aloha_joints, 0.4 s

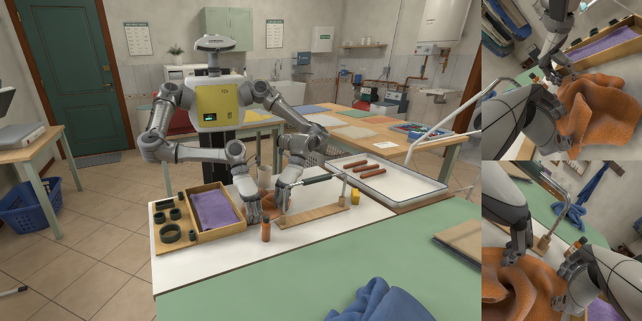R joints 65 24 -73 90 31 -73 75, 709 47 819, 4 0 -100, 99 16 4, 40, tips 14 23 134, 25 79 136, 7 79 135, -11 79 132. L joints 37 45 -37 109 56 -66 7, 657 179 819, 3 -3 -100, -70 71 -4, 39, tips 14 -23 134, 25 -78 135, 7 -79 135, -11 -79 132. Torso joints 657. Base. Camera 1399 -105 1344, -90 15 -41, 18 98 -3
[0.649, 0.787, -0.647, 1.898, 0.971, -1.146, 0.123, 0.38, 0.014, -0.023, 0.134, 0.025, -0.078, 0.135, 0.007, -0.079, 0.135, -0.011, -0.079, 0.132, 1.143, 0.416, -1.278, 1.578, 0.539, -1.280, 1.316, 0.38, 0.014, 0.023, 0.134, 0.025, 0.079, 0.136, 0.007, 0.079, 0.135, -0.011, 0.079, 0.132, 0.657, 0.000, 0.000, 0.000]

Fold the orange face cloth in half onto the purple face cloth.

[0.645, 0.783, -0.651, 1.889, 0.968, -1.139, 0.118, 0.38, 0.014, -0.024, 0.134, 0.025, -0.079, 0.135, 0.007, -0.079, 0.135, -0.011, -0.078, 0.132, 1.138, 0.411, -1.281, 1.565, 0.534, -1.270, 1.314, 0.38, 0.014, 0.024, 0.134, 0.025, 0.077, 0.135, 0.007, 0.079, 0.135, -0.011, 0.077, 0.132, 0.656, 0.000, 0.000, 0.000]
